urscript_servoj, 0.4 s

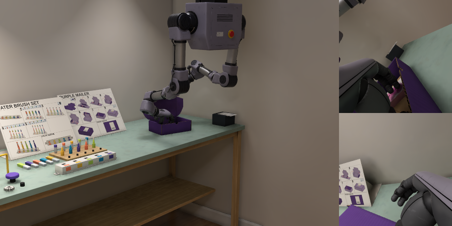R joints -2 -5 109 42 -76 16, 446 -69 251, -18 79 -59, 98 12 -15, 48, tips 15 15 124, 23 78 125, 5 78 125, -14 78 122, -35 78 109. L joints -4 -2 79 61 -79 -119, 333 65 48, 22 -41 -89, 19 91 -37, 44, tips 16 -18 123, 23 -78 125, 5 -78 125, -14 -78 122, -35 -79 110. Torso joints 751. Base. Camera -1883 1851 693, 76 -62 -19, -63 -78 0
servoj([-0.0265, -0.0827, 1.8998, 0.7374, -1.3288, 0.2788]) # right
rq_move(128) # right
set_thumb([0.015, 0.015, 0.124]) # right
set_index([0.023, 0.078, 0.125]) # right
set_middle([0.005, 0.078, 0.125]) # right
set_ring([-0.014, 0.078, 0.122]) # right
set_little([-0.035, 0.078, 0.109]) # right
servoj([-0.0705, -0.0322, 1.3835, 1.0618, -1.3760, -2.0851]) # left
rq_move(138) # left
set_thumb([0.016, -0.018, 0.123]) # left
set_index([0.023, -0.078, 0.125]) # left
set_middle([0.005, -0.078, 0.125]) # left
set_ring([-0.014, -0.078, 0.122]) # left
set_little([-0.035, -0.079, 0.110]) # left
set_torso([0.751])
set_base([0.000, 0.000, 0.0000])

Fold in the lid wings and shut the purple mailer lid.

servoj([0.0325, 0.0625, 1.6573, 1.0405, -0.9929, 0.2178]) # right
set_little([-0.035, 0.079, 0.109]) # right
servoj([-0.0615, -0.0207, 1.3475, 1.0940, -1.3762, -2.1065]) # left
rq_move(115) # left
set_thumb([0.019, -0.010, 0.125]) # left
set_index([0.023, -0.077, 0.125]) # left
set_middle([0.005, -0.077, 0.125]) # left
set_ring([-0.013, -0.078, 0.122]) # left
